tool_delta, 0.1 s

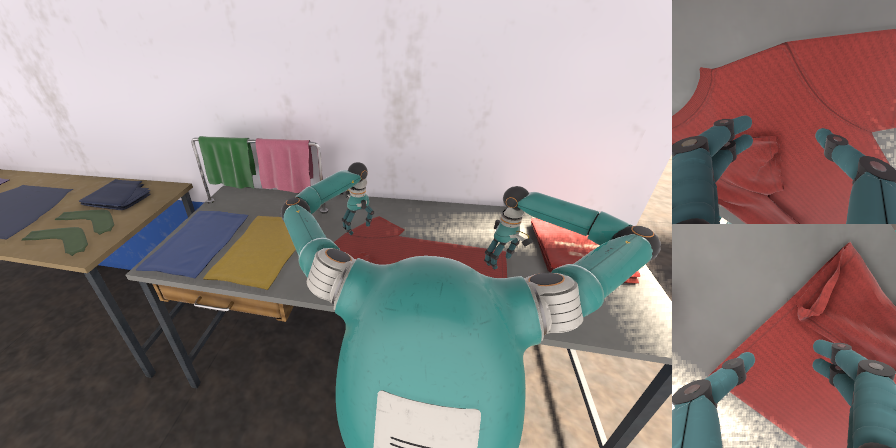R 507 782 917, 0 100 0, -86 0 -51, 64, tips 0 -41 146, 12 40 146, -12 40 146. L 45 784 1154, 0 100 -1, 86 1 52, 70, tips 0 44 146, 12 -43 147, -12 -43 147. Base. Camera 1683, -3 55 83, 100 6 0

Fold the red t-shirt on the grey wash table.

R500500500500500500501t500500500i500500500m500500500 L500500500500500500501t500500500i500499500m500499500 B502499499
